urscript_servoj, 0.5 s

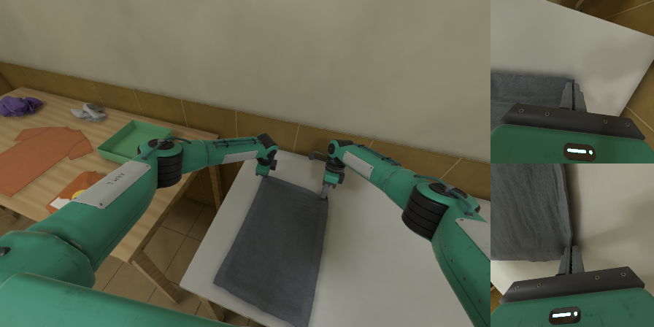R joints 68 13 -92 33 93 -82 -58, 708 -194 824, -28 6 -96, 94 -21 -29, 3. L joints 70 8 -97 50 71 -59 130, 758 55 836, 23 -3 -97, 96 -14 23, 3. Torso joints 753. Base. Head 12 46. Camera 137 16 1545, 68 14 -72, 20 -98 0
servoj([1.1865, 0.2221, -1.5998, 0.5820, 1.6171, -1.4352, -1.0082]) # right
rq_move(249) # right
servoj([1.2201, 0.1461, -1.6944, 0.8667, 1.2442, -1.0300, 2.2655]) # left
rq_move(249) # left
set_torso([0.753])
set_base([0.000, 0.000, 0.0000])
set_head([0.2018, 0.8006])

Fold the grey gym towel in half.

servoj([1.2536, 0.4477, -1.6365, 1.1040, 1.5076, -1.3457, -0.7095]) # right
rq_move(246) # right
servoj([1.2667, 0.1976, -1.6635, 0.9820, 1.3003, -1.1716, 2.2588]) # left
rq_move(246) # left
set_base([0.000, 0.000, 0.0002])
set_head([0.1997, 0.8008])
